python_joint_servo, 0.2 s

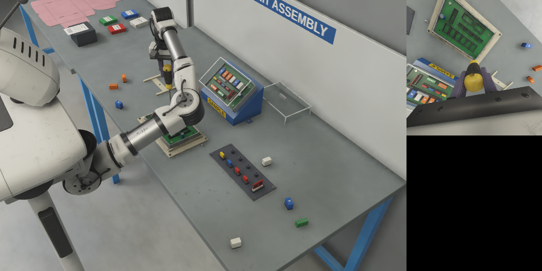R joints 13 107 -73 85 -75 108 -151, 690 275 197, 1 -1 -100, -74 67 -1, 31. Torso joints 554. Base. Camera 111 -853 1044, 40 62 -68, 83 -55 -1
arm.servo_j([0.234, 1.863, -1.266, 1.491, -1.301, 1.891, -2.631])
arm.gripper.move(0.031)
torso.move(0.554)
base.move(0.000, 0.000, 0.000)

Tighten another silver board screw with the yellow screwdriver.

arm.servo_j([0.234, 1.871, -1.257, 1.479, -1.291, 1.898, -2.632])
arm.gripper.move(0.022)
